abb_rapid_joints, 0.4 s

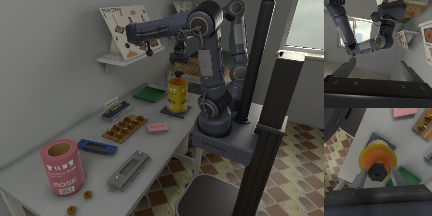R joints -15 20 12 105 -24 67 89, 394 -103 256, -1 0 -100, 77 64 0, 57. L joints -11 6 -12 98 67 89 81, 384 65 521, -8 -99 -7, 99 -7 -9, 110. Torso joints 542. Base. Camera -169 988 689, 46 -75 -48, -85 -53 2
T_ROB_R: MoveAbsJ [-15.3,19.6,11.9,105.3,-23.6,67.0,88.9], vmax, fine, tool0;
T_ROB_R: g_MoveTo 57.4;
T_ROB_L: MoveAbsJ [-11.3,6.5,-11.7,98.0,66.8,89.2,81.4], vmax, fine, tool0;
T_ROB_L: g_MoveTo 110.0;
Set_torso [542.4];
Set_base [0.0,0.0,0.0];

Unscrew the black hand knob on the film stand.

T_ROB_R: MoveAbsJ [-21.4,19.3,4.6,105.4,-21.3,66.0,128.6], vmax, fine, tool0;
T_ROB_R: g_MoveTo 17.4;
Set_base [0.1,-0.2,0.0];
